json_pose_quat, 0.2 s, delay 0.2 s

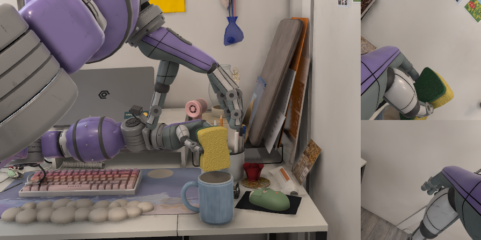R 515 46 312, 0 0 -100, 100 0 0, 96, tips 15 -12 123, 21 106 124, 4 106 125, -13 107 122. L 553 361 177, 48 -86 -16, -87 -45 -20, 24, tips 14 -19 125, 14 -73 127, 6 -43 72, -10 -40 64. Camera 518 -562 464, -3 97 -24, 100 2 -5
{"right": {"position": [0.515, 0.046, 0.312], "rotation": [0.000, -0.708, -0.707, 0.000], "gripper": 0.096, "thumb": [0.015, -0.012, 0.123], "index": [0.021, 0.106, 0.124], "middle": [0.004, 0.106, 0.125], "ring": [-0.013, 0.107, 0.122]}, "left": {"position": [0.553, 0.361, 0.177], "rotation": [0.269, 0.613, -0.451, 0.590], "gripper": 0.024, "thumb": [0.014, -0.019, 0.125], "index": [0.014, -0.073, 0.127], "middle": [0.006, -0.043, 0.072], "ring": [-0.010, -0.040, 0.064]}}

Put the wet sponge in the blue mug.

{"left": {"position": [0.555, 0.360, 0.170], "rotation": [0.282, 0.620, -0.440, 0.585], "gripper": 0.009, "thumb": [0.015, -0.025, 0.125], "index": [0.015, -0.064, 0.125], "middle": [0.006, -0.044, 0.072], "ring": [-0.010, -0.041, 0.064]}}
